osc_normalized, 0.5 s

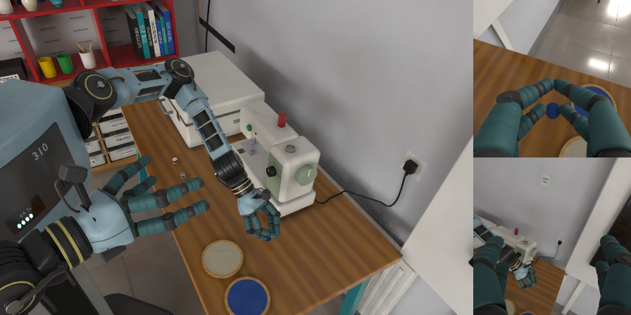R 392 19 589, 43 90 -7, 87 -39 29, 112, tips 19 -66 131, 19 66 131, -19 66 131, -19 -66 131. L 515 269 180, 67 -30 -68, -42 -91 -1, 0, tips 19 8 131, 19 -5 131, -19 -15 131, -19 17 131. Camera 588 -260 937, -23 70 -67, 95 32 0

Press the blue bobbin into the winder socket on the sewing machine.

[0.000, 0.000, 0.000, 0.000, 0.000, 0.000, -1.00, 0.000, 0.000, 0.000, 0.000, 0.000, 0.000, 0.000, 0.000, 0.000, 0.000, 0.000, 0.000, -0.168, 0.401, 0.575, 0.005, -0.001, 0.310, 1.00, 0.000, 0.000, 0.000, 0.000, 0.000, 0.000, 0.000, 0.000, 0.000, 0.000, 0.000, 0.000]
